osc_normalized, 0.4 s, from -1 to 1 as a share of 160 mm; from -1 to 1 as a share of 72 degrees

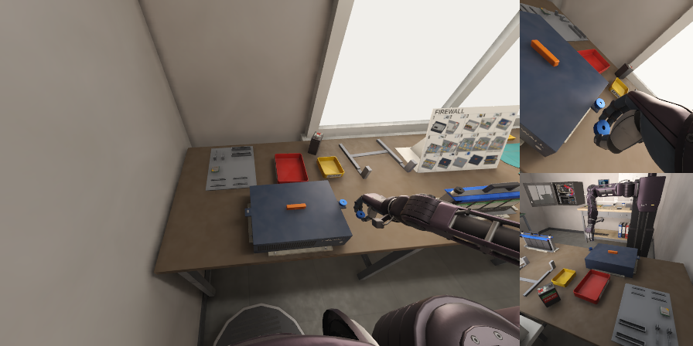R 344 -406 138, 0 0 -100, 100 -8 0, 18, tips 12 23 104, 20 54 105, 5 53 105, -9 36 47, -18 35 43. Base. Head -12 48. Camera 126 -20 666, 66 -14 -74, -21 -98 0

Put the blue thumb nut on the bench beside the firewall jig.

[-0.031, -0.104, -0.500, -0.002, 0.000, -0.018, 0.92, 0.000, 0.000, 0.000, 0.000, 0.000, 0.000, 0.000, 0.000, 0.000, 0.000, 0.000, 0.000, 0.000, 0.000, 0.000, 0.000, 0.000, 0.000, 0.000, 0.000]
